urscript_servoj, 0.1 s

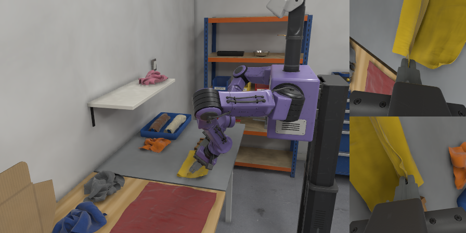R joints 86 48 52 124 -155 -60 49, 462 -125 49, 64 23 -73, 77 -19 61, 3. L joints 101 30 37 126 -144 -68 64, 444 112 49, 63 -13 -76, -77 -9 -63, 2. Torso joints 806. Base. Camera 148 1323 732, 28 -90 -32, -96 -29 -3
servoj([1.5000, 0.8448, 0.9021, 2.1642, -2.6992, -1.0450, 0.8521]) # right
rq_move(248) # right
servoj([1.7571, 0.5221, 0.6503, 2.1931, -2.5176, -1.1944, 1.1112]) # left
rq_move(250) # left
set_torso([0.806])
set_base([0.000, 0.000, 0.0000])

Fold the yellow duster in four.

servoj([1.3988, 0.8010, 0.9010, 2.1818, -2.7713, -1.2548, 0.9591]) # right
rq_move(246) # right
servoj([1.6447, 0.4882, 0.6480, 2.2044, -2.5653, -1.4038, 1.2330]) # left
rq_move(247) # left
set_base([0.000, 0.000, 0.0002])
